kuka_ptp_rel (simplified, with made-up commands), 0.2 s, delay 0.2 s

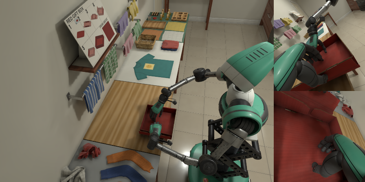R joints 62 31 -70 85 68 -51 -12, 540 -20 16, 1 1 -100, 52 85 1, 45, tips 16 24 123, 21 87 125, 4 81 125, -12 85 122, -27 87 109. L joints 36 37 -17 83 103 -85 -73, 498 174 104, 2 -44 -90, -4 90 -44, 48, tips 15 -16 124, 21 -78 125, 4 -79 125, -12 -78 122, -27 -81 109. Torso joints 256. Base. Camera 359 1027 1303, 23 -70 -68, -96 -26 -6

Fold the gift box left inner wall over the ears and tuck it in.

R: GRIP(58.1)
L: PTP_REL {A1 2.86, A2 -1.49, A3 -2.10, A4 -1.28, A5 -2.02, A6 -0.38, A7 0.77}
L: GRIP(44.2)
